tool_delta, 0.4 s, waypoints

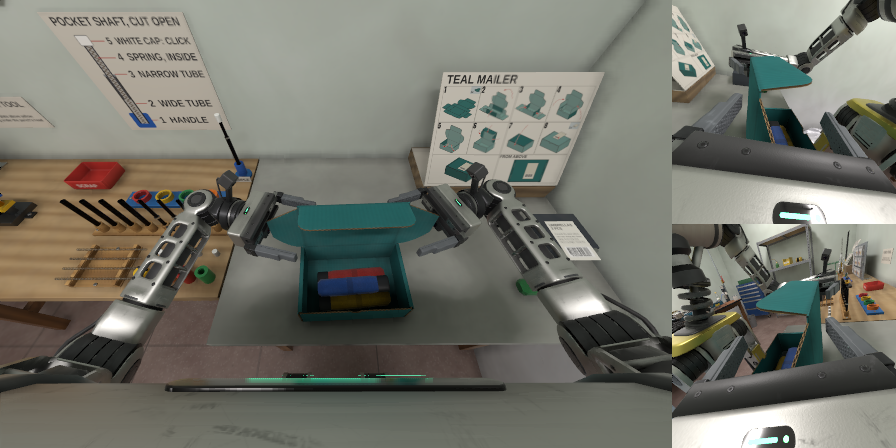R 141 362 251, -94 0 -34, -34 0 94, 110. L -68 362 242, 97 1 -24, -24 0 -97, 110. Base. Head 0 55. Camera 1325, 0 82 57, 100 0 0

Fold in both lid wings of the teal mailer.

R500492526477500500501 L501509526524501500500 E499499
